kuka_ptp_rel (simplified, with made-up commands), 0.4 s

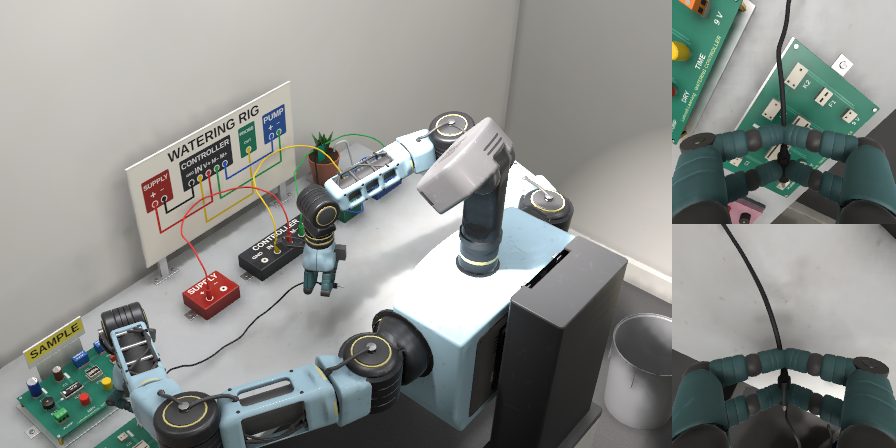R joints 95 24 -104 97 93 -77 130, 452 -45 86, 0 0 -100, 54 -84 0, 0, tips 19 -4 107, 19 5 107, -19 9 107, -19 -9 107. L joints 93 71 -102 94 90 -80 57, 475 400 85, 0 0 -100, -83 -56 0, 0, tips 19 4 107, 19 -5 107, -19 -9 107, -19 9 107. Torso joints 629. Base. Camera -475 874 1340, 53 -56 -64, -73 -68 -2

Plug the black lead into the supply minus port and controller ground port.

R: PTP_REL {A1 1.69, A2 8.04, A3 0.19, A4 6.30, A5 -7.65, A6 6.42, A7 4.49}
L: PTP_REL {A1 -1.80, A2 2.43, A3 3.32, A4 0.82, A5 7.80, A6 8.83, A7 -5.27}
SET_base({forward 0.1, left 0.3, turn_left 0.01})
